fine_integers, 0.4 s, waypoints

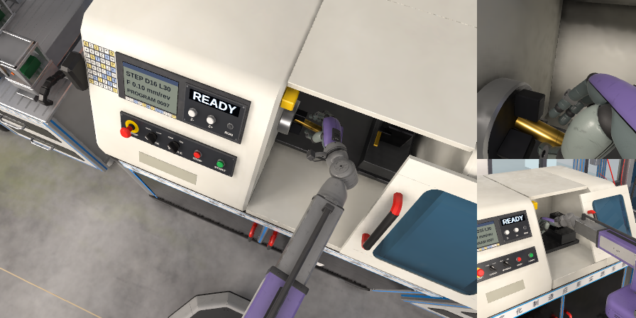R 875 24 178, 30 58 -76, 93 0 37, 34, tips 15 22 122, 21 71 123, 3 71 123, -13 71 120, -28 72 108. Camera 348 44 1169, 31 14 -94, 39 -92 0
87474,2398,17779,-18568,-20908,-10092,3376,1467,2220,12166,2124,7081,12278,338,7110,12258,-1319,7084,11994,-2752,7214,10790

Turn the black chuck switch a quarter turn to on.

78765,1899,26759,-17415,-26746,-6900,3258,1468,2337,12154,2118,7151,12278,439,7094,12258,-1222,7177,11900,-2746,7340,10813
